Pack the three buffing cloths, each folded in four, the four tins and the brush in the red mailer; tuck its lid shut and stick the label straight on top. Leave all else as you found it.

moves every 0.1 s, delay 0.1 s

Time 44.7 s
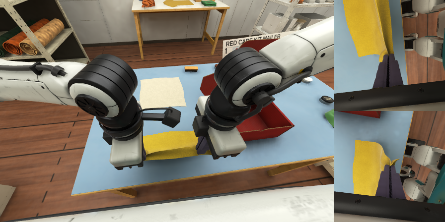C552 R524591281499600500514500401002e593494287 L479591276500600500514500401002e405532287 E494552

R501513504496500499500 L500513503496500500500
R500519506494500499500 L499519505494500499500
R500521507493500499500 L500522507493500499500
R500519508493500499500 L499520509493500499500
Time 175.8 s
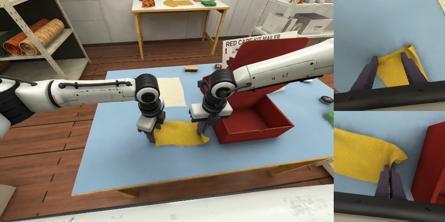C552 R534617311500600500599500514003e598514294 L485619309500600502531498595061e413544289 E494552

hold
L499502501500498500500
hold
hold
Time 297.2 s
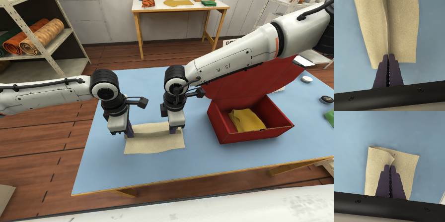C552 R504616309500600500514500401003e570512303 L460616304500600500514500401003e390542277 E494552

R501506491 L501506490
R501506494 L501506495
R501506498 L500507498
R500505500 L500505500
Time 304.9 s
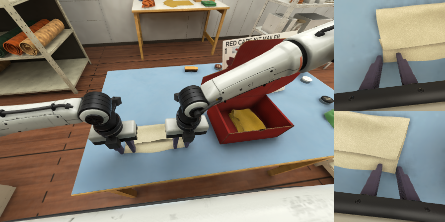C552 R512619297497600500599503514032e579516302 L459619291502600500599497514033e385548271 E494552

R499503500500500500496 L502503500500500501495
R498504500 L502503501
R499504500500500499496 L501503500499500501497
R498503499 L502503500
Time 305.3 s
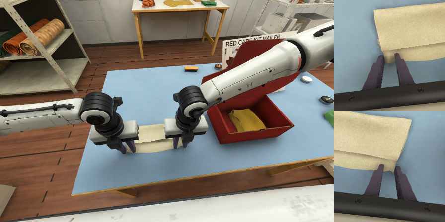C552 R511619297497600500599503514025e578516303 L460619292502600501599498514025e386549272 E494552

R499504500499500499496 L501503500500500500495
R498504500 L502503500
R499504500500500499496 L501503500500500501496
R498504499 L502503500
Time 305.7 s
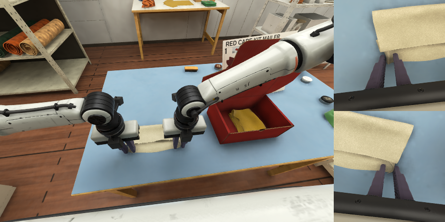C552 R510619297497600500599503514017e577516303 L461619292503600501599497514016e387549272 E494552

R498504499500500500495 L501503500499500501496
L502503500
R498503500499500500493 L502503500500500500494
R497503499499500499493 L502502501500500500494
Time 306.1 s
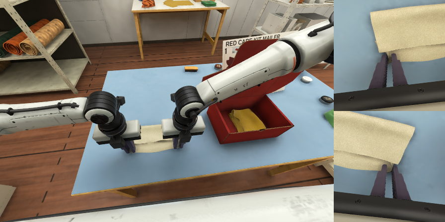C552 R509619297497600500599503514006e576516303 L462619292502600500599498514004e388549273 E494552

R497503499 L502502501
R498502499 L502502500
R498502499 L502501500
R498501499 L502501500
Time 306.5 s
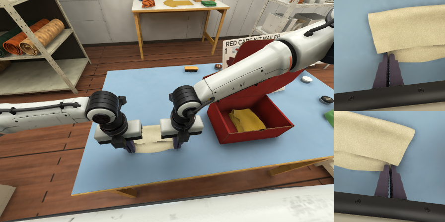C552 R508619296498600500599502514004e575516303 L463619292502600500599498514003e389549274 E494552

hold
R500501500500500500495 L501500500
R500501500
hold
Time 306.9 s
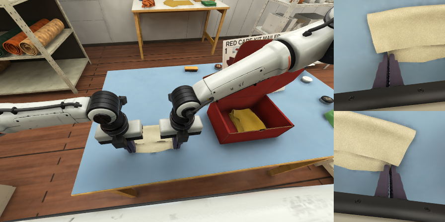C552 R508619296498600500599502514004e575516303 L463619292502600500599498514003e389549274 E494552

hold
hold
hold
R500494499 L500494499
R500486498e500488497 L500486498500500501500
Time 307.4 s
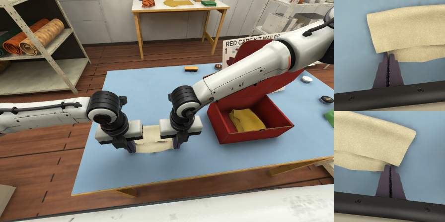C552 R508618296498600499599502514002e575516303 L463618291502600500599498514003e389549274 E494552

R500478497500500499500 L501477496
R500472496500500498500 L501472495500500501500
R500472496 L500472495
R500474496 L500474495499500501500
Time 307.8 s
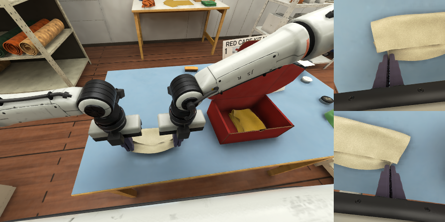C552 R508607295500600500599500514002e576508301 L464607290501600501599499514003e389544276 E494552

R500476496 L500476495
R500476497 L501477496
R501476496 L501477496e502484503
R501476496 L500476496
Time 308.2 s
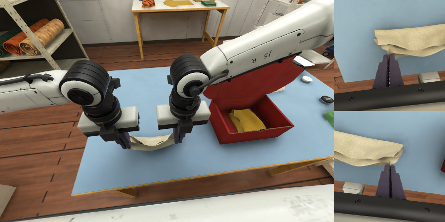C552 R508596293500600500599500514002e578503298 L464597288500600500599500514003e390538277 E494552

R500477496 L500476496
R500477496e502485492 L500476496
R500476495e503486492 L500476496
R501476495 L501477495
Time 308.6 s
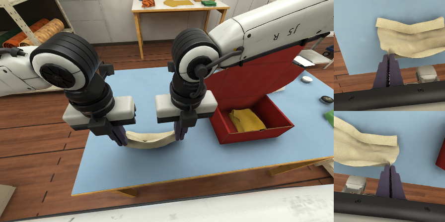C552 R508586291500600500599500514002e580497295 L464586286500600500599500514003e390532277 E494552

R501477495 L501477494
R501476494 L501476494e500479499
R501474492 L501474492e500472497
R501472491 L501471491500500500500e502474497
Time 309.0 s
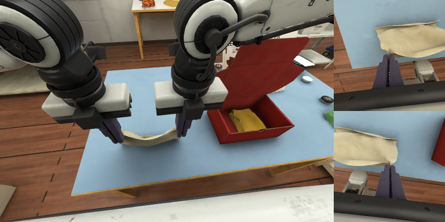C552 R508575288500600500599500514002e582493292 L464575283500600500599500514003e391522277 E494552

R501471490 L502471490e503476497
R501471489 L502472489e502472494
R502474490 L501474489e501475493
R502478491 L501477491
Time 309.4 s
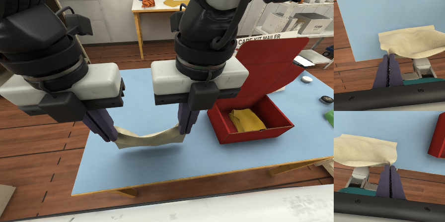C552 R509562284500600500599500514002e584488288 L465562278500600500599500514003e392511275 E494552

R501484493 L501483494
R500489496 L500490496
R500495498 L500495498
hold
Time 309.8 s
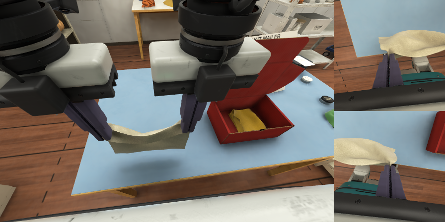C552 R509557281500600500599500514002e584486286 L465557276500600500599500514003e392508274 E494552

hold
hold
R500500500
hold
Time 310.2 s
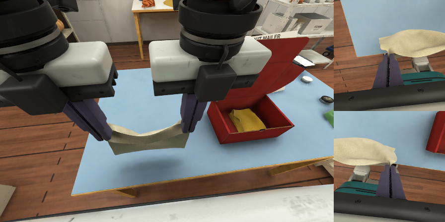C552 R509557281500600500599500514002e584486286 L465557276500600500599500514003e392508274 E494552

hold
hold
hold
hold
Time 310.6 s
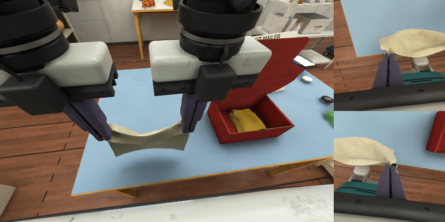C552 R509557281500600500599500514002e584486286 L465557276500600500599500514003e392508274 E494552

hold
hold
hold
hold
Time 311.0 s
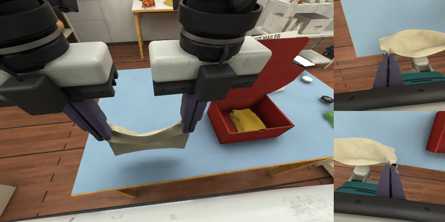C552 R509557281500600500599500514002e584486286 L465557276500600500599500514003e392508274 E494552

hold
hold
hold
hold
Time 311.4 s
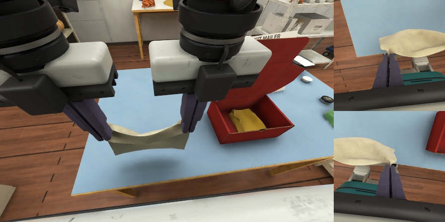C552 R509557281500600500599500514002e584486286 L465557276500600500599500514003e392508274 E494552

hold
hold
hold
hold
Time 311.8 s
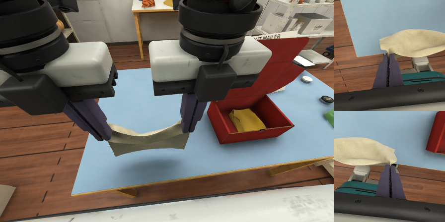C552 R509557281500600500599500514002e584486286 L465557276500600500599500514003e392508274 E494552

hold
hold
hold
hold
hold
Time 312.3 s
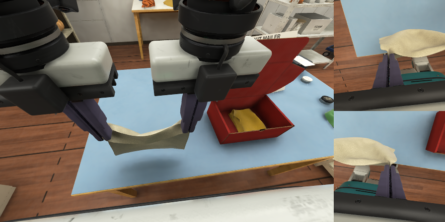C552 R509557281500600500599500514002e584486286 L465557276500600500599500514003e392508274 E494552

hold
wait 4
R501506500 L499506499
R502512500 L498512499
R503518501e501503502 L497518499
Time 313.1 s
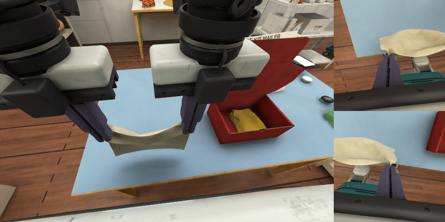C552 R510560281500600500599500514002e585487287 L465560276500600500599500514003e392510274 E494552

R503522501 L497522499
R502522503 L498522501
R500520505 L499519505
R499516508 L499516509
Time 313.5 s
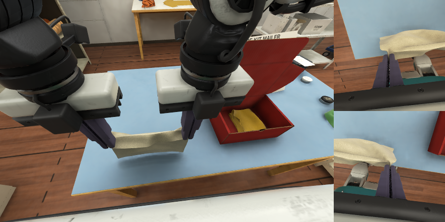C552 R510569283500600499599500514002e585490289 L464569277500600500599500514003e390515274 E494552

R498513512 L498513512
R498509516 L498509515
R498507517 L497507517
R498506519 L497506519
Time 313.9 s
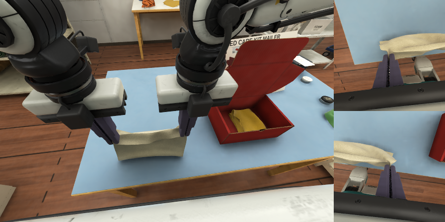C552 R509574289500600499599500514002e584494292 L463573283500600500599500514003e389519275 E494552

R497505519e496502503 L497506520
R497505519 L498506519
R497506519 L498505518
R498506518 L498505518
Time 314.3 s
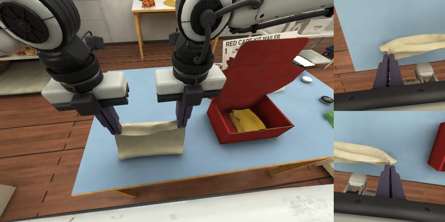C552 R508576297500600499599500514002e582496293 L462576291500600499599500514003e390521276 E494552

R498506518 L497506518
R498506518 L497506518
R497505518 L498506519
R497505519 L498506518
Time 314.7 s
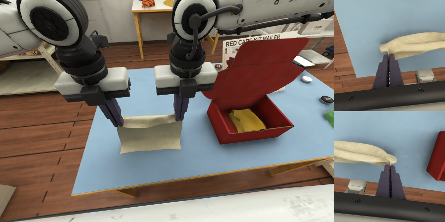C552 R507579305500600499599500514002e581499296 L461579300500600499599500514003e390523277 E494552

R498506518 L498506518
R498506518 L498506518
R498507518 L497506518
R498507518e493503503 L497506518
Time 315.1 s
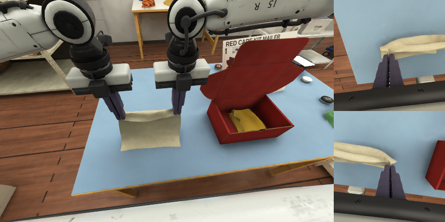C552 R506582313500600499599500514002e579502298 L460581307500600499599500514003e392525278 E494552

R497507518 L497507518e503500502
R497506518 L498507518
R498507518 L498506518
R498507518 L498507517
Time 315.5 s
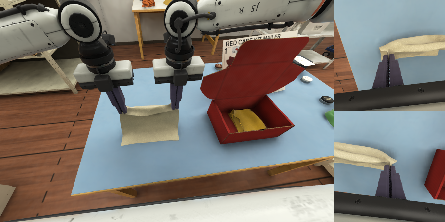C552 R505584321500600499599500514002e576504299 L459584315500600499599500514003e393525279 E494552

R498507517 L497507518
R498507518 L497507518
R497507519 L498507519
R497508520 L498508521
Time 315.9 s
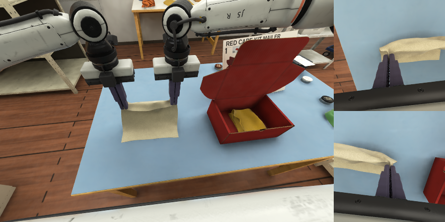C552 R504587329500600499599500514002e572507301 L457587323500600499599500514003e396527281 E494552

R497508522 L497508522
R497508523 L497508522
R497508523 L497508523
R497507521 L497508521
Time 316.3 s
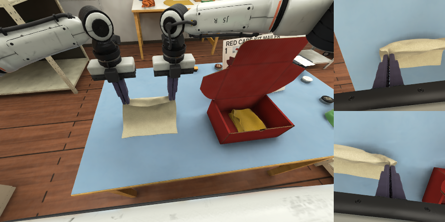C552 R503591339500600499599500514002e567512303 L456591333500600499599500514003e400529284 E494552

R497506518 L497507518
R498505513 L498505514
R499503509 L499502509
R500501505 L500501504
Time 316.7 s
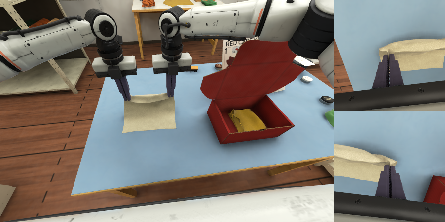C552 R502593345500600499599500514002e564514304 L455593339500600499599500514003e403530286 E494552

hold
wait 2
R500500500
R500501500
R500504498499500499500 L499503499498500500500
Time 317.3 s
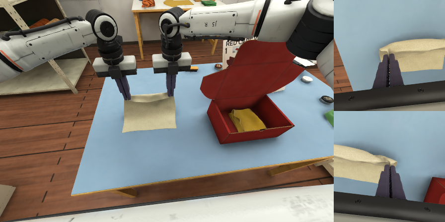C552 R502593345500600500599500514002e564515305 L455593340500600500599500514003e403530286 E494552

R501507495497500499500e496501501 L499507497496500500500
R502512492494500499500 L499512494494500499500
R502515489492500499500 L498515491493500499500
R503515488492500499500 L499516490492500499500
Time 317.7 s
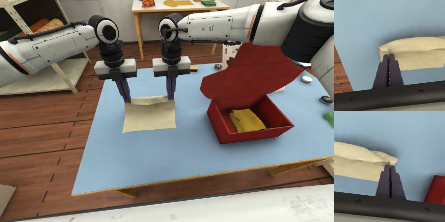C552 R502598342501600492599500514002e562518305 L455598337501600492599500514003e404533286 E494552

R502513488493501499500 L500514491493500499500
R502512489493500499500 L501512490494500499500e502503501
R502511488494500499500 L501510488494500499500e502504501
R502510487495500499500 L501509487494500500500e501505500
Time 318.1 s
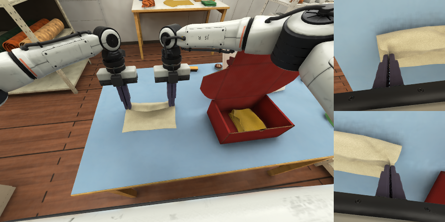C552 R503604337502598481599500514002e561522306 L455604332503598481599500514003e406536287 E494552

R502510486495500499500 L502510486495500500500
R503510486494500499500 L502510486495500500500
R502507487495500499500 L501508486495500499500
R502508486496500499500 L501508485495500499500
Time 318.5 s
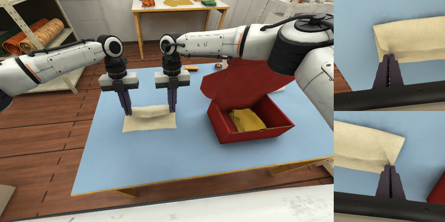C552 R504607331504596474599500514002e561525306 L456607326503597474599500514003e405538286 E494552

R502508485496500499500 L502507485495500499500
R502507485495500500500 L503507485496500500500
R503506485496500500500 L502506485496500500500
R502507486497500499500 L501507486
